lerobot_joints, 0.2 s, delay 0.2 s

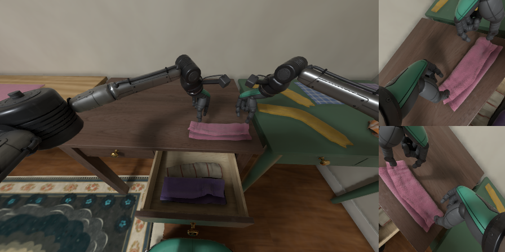R joints 90 52 -73 94 77 -71 22, 593 -192 845, -22 0 -98, 91 36 -21, 24, tips 15 19 124, 15 74 125, 7 43 74, -10 40 66, -22 39 60. L joints 97 21 -82 82 70 -72 41, 594 -26 844, -22 0 -98, -90 38 20, 24, tips 15 -19 124, 15 -74 125, 7 -43 74, -10 -41 66, -21 -39 60. Torso joints 155. Base. Head 3 32. Camera 194 4 1195, 69 4 -72, 5 -100 -1
{"right_j1.pos": 90.3, "right_j2.pos": 51.8, "right_j3.pos": -73.3, "right_j4.pos": 94.0, "right_j5.pos": 77.3, "right_j6.pos": -71.4, "right_j7.pos": 21.5, "right_grip.pos": 25, "right_thumb_x.pos": 15.0, "right_thumb_y.pos": 19.3, "right_thumb_z.pos": 124.5, "right_index_x.pos": 15.1, "right_index_y.pos": 74.4, "right_index_z.pos": 125.4, "right_middle_x.pos": 6.6, "right_middle_y.pos": 43.2, "right_middle_z.pos": 73.7, "right_ring_x.pos": -10.1, "right_ring_y.pos": 40.4, "right_ring_z.pos": 66.1, "right_little_x.pos": -21.7, "right_little_y.pos": 39.3, "right_little_z.pos": 59.7, "left_j1.pos": 97.1, "left_j2.pos": 21.1, "left_j3.pos": -82.1, "left_j4.pos": 82.2, "left_j5.pos": 70.5, "left_j6.pos": -71.7, "left_j7.pos": 41.0, "left_grip.pos": 25, "left_thumb_x.pos": 14.9, "left_thumb_y.pos": -19.2, "left_thumb_z.pos": 124.0, "left_index_x.pos": 15.3, "left_index_y.pos": -73.9, "left_index_z.pos": 125.4, "left_middle_x.pos": 6.6, "left_middle_y.pos": -43.0, "left_middle_z.pos": 73.8, "left_ring_x.pos": -9.7, "left_ring_y.pos": -40.7, "left_ring_z.pos": 65.8, "left_little_x.pos": -21.4, "left_little_y.pos": -39.1, "left_little_z.pos": 59.7, "t1.pos": 155.3, "forward.pos": 0.0, "left.pos": 0.0, "turn_left.pos": 0.0, "pan.pos": 3.0, "tilt.pos": 31.9}

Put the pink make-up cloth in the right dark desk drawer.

{"right_j1.pos": 88.5, "right_j2.pos": 49.9, "right_j3.pos": -74.1, "right_j4.pos": 92.4, "right_j5.pos": 74.6, "right_j6.pos": -68.2, "right_j7.pos": 22.0, "right_grip.pos": 26, "right_thumb_x.pos": 15.2, "right_thumb_y.pos": 19.1, "right_thumb_z.pos": 124.5, "right_index_x.pos": 15.1, "right_index_y.pos": 74.4, "right_index_z.pos": 125.4, "right_middle_x.pos": 6.5, "right_middle_y.pos": 43.4, "right_middle_z.pos": 73.8, "right_ring_x.pos": -10.2, "right_ring_y.pos": 40.7, "right_ring_z.pos": 65.9, "right_little_x.pos": -21.4, "right_little_y.pos": 39.4, "right_little_z.pos": 59.7, "left_j1.pos": 96.1, "left_j2.pos": 20.4, "left_j3.pos": -84.1, "left_j4.pos": 79.6, "left_j5.pos": 69.0, "left_j6.pos": -68.0, "left_j7.pos": 40.0, "left_grip.pos": 25, "left_thumb_x.pos": 15.0, "left_thumb_y.pos": -19.0, "left_thumb_z.pos": 124.0, "left_index_x.pos": 15.3, "left_index_y.pos": -74.0, "left_index_z.pos": 125.4, "left_middle_x.pos": 6.6, "left_middle_y.pos": -43.0, "left_middle_z.pos": 73.7, "left_ring_x.pos": -9.7, "left_ring_y.pos": -40.7, "left_ring_z.pos": 65.9, "left_little_x.pos": -21.2, "left_little_y.pos": -39.1, "left_little_z.pos": 59.8, "t1.pos": 155.9, "forward.pos": -0.1, "left.pos": 0.0, "turn_left.pos": 0.0, "pan.pos": 3.0, "tilt.pos": 31.9}
